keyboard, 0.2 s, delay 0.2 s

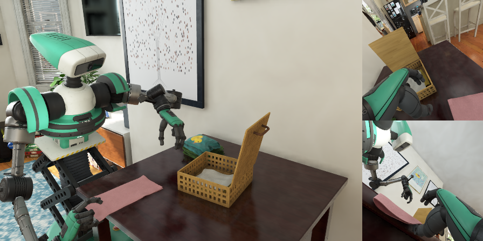R -300 594 819, 80 5 60, 3 -100 4, 60, tips 15 10 125, 23 86 126, 6 84 125, -10 40 66, -21 39 59. L -57 440 1024, -12 97 -21, -81 3 58, 60, tips 15 -9 124, 24 -84 125, 6 -84 125, -10 -40 66, -21 -39 60. Camera 1352, -1 32 95, 100 3 0

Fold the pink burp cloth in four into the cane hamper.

R> d1 f1 w1 x10 thumb 0 1 0 index 0 -3 0 middle 0 -2 0 L> x1
